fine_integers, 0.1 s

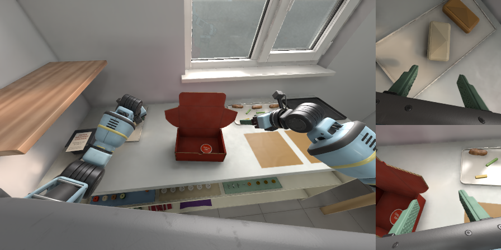R 578 -241 191, 65 36 -67, 48 -88 -1, 75. L 624 349 79, 35 31 -88, 74 -67 6, 74. Base. Head 5 46. Camera 138 7 586, 69 6 -72, 9 -100 0
57810,-24082,19145,-26132,-6569,-11572,7500,62401,34859,7857,-26596,-11967,-6934,7413,0,0,0,858,8028

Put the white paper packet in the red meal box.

57808,-24061,19090,-26131,-6569,-11561,7500,65182,38882,6853,-26029,-12844,-6947,7413,-6,-5,-2,846,8003
